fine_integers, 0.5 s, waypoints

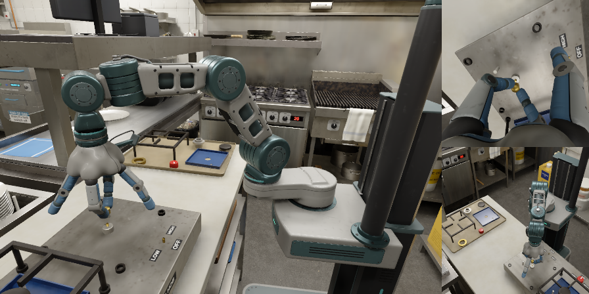R 579 290 1040, -1 -1 -100, -24 97 -1, 11, tips 0 -15 156, 98 0 156, 0 16 157, -109 0 151. Base. Camera 269 750 1400, 10 -92 -39, -99 -12 2
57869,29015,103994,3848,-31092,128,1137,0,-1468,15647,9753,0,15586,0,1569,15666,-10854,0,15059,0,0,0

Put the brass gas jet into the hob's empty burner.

57968,29391,103780,3993,-31166,26,0,0,-491,15126,9713,0,15605,0,-103,14727,-10871,0,15013,0,0,0
